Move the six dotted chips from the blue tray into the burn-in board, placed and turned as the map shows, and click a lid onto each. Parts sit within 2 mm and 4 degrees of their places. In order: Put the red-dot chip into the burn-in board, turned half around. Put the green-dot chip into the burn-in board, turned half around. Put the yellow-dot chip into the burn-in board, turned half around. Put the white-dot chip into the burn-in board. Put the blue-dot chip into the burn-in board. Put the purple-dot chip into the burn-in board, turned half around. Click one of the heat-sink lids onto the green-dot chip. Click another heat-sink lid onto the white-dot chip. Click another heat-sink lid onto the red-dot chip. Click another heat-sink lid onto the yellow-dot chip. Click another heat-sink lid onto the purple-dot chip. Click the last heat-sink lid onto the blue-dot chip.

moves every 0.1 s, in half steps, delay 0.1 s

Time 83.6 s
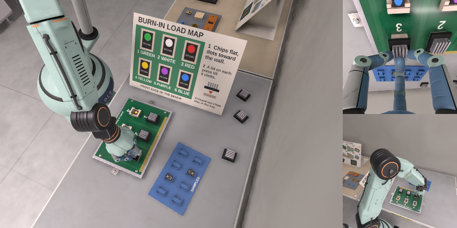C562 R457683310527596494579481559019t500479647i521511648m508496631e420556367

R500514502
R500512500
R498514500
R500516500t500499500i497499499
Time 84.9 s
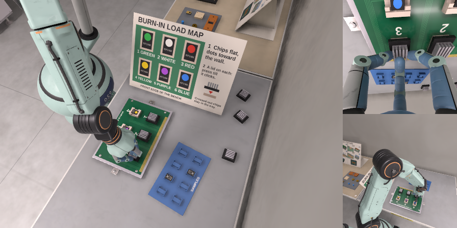C562 R457685310527596494579481558019t500479647i520512647m508496631e421558365

hold
hold
Rt500497499i503501499
hold
Rt500497499
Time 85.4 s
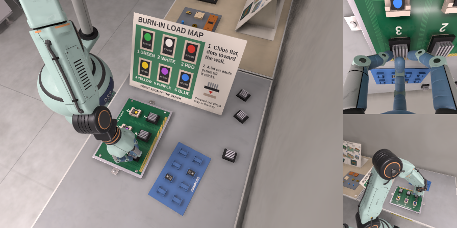C562 R457685310527596495579481558021t500477646i521513646m508496631e421558365

Rt500496500i504502501
Rt500494501i505502501
Rt500494501
Rt500494500i504502500
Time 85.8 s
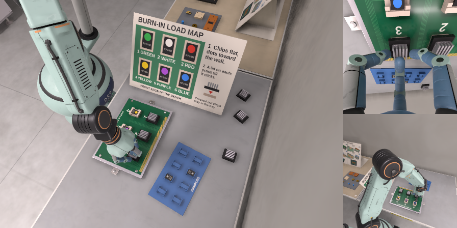C562 R457685310527596495579481558028t500472647i525515647m508496631e421558365

Rt500495500i503502500
Rt500497500
Ri502501500
Ri501500500
hold
R500498500
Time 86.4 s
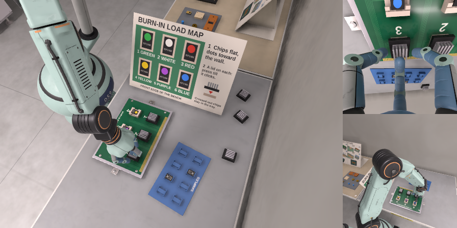C562 R457685310527596495579481558035t500466647i529517647m508496631e421558365

R500484500
R508468500
R541460501500500502500
R578464502501500506500
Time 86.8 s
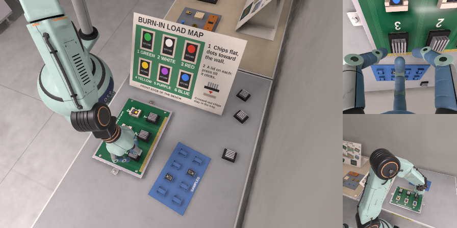C562 R459680310527596494579481558035t500466647i529517647m508496631e420556367

R605482502502498510500
R617498502504498509500
R621508503504498509500
R619512503502498510500
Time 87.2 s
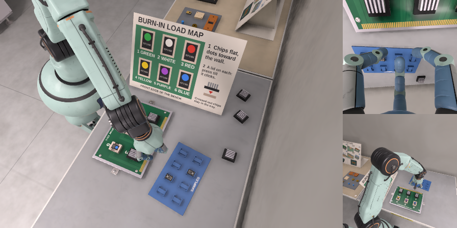C562 R481677311520598497580486559035t500466647i529517647m508496631e428559367

R617514504502500510500
R619514503502500508500
R617514502502498508500
R617514504502498510500
